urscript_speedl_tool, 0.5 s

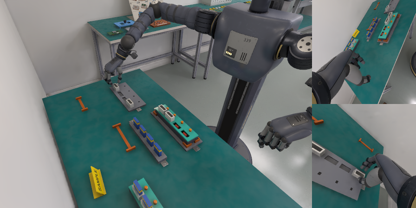R -217 590 886, 1 100 0, -83 0 -55, 26, tips 15 26 125, 23 67 126, 6 67 125, -10 40 66, -22 40 59. L 356 463 366, 2 100 0, 100 -2 -2, 27, tips 15 -18 124, 15 -76 125, 7 -43 74, -10 -40 66, -21 -39 59. Base. Camera 646, 1 64 77, 100 -1 0

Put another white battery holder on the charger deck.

speedl(in_tool([-0.002, 0.000, 0.036, 0.00, 0.00, 0.00]), a=5) # right
rq_move(186) # right
set_thumb([0.000, 0.000, 0.000]) # right
set_index([0.000, 0.000, 0.000]) # right
set_middle([0.000, 0.000, 0.000]) # right
set_ring([0.000, 0.000, 0.000]) # right
set_little([0.000, 0.000, 0.000]) # right
speedl(in_tool([0.000, 0.000, 0.000, 0.00, 0.00, 0.00]), a=5) # left
rq_move(183) # left
set_thumb([0.000, 0.000, 0.000]) # left
set_index([0.000, 0.000, 0.000]) # left
set_middle([0.000, 0.000, 0.000]) # left
set_ring([0.000, 0.000, 0.000]) # left
set_little([0.000, 0.000, 0.000]) # left
set_base([0.000, 0.000, 0.000])
